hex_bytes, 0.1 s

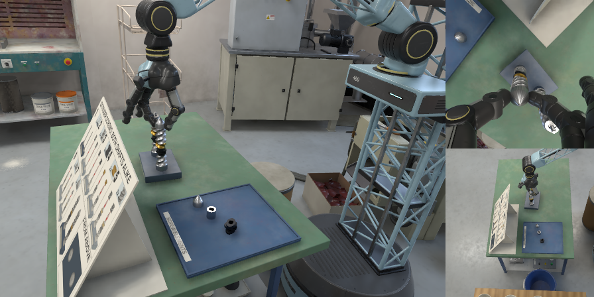R -157 350 827, 1 100 0, -91 1 41, 23, tips 0 -25 175, 30 98 175, 0 21 177, -30 98 175. Camera 532, 3 46 89, 100 -6 0

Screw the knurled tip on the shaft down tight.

8048008007FE7FF8D2F33800800800800800800800800800800800800
